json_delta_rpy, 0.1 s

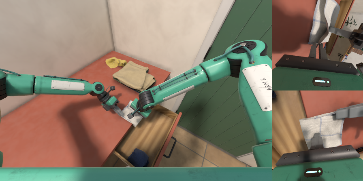R 478 0 837, 17 26 -95, 54 79 31, 0. L 474 94 847, -33 -61 -72, -35 -63 70, 9. Base. Head 0 48. Camera 135 1 1443, 67 0 -75, 0 -100 0

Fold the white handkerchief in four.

{"left": {"position": {"x": -0.1, "y": -0.7, "z": 0.4}, "grip": 0.15}}
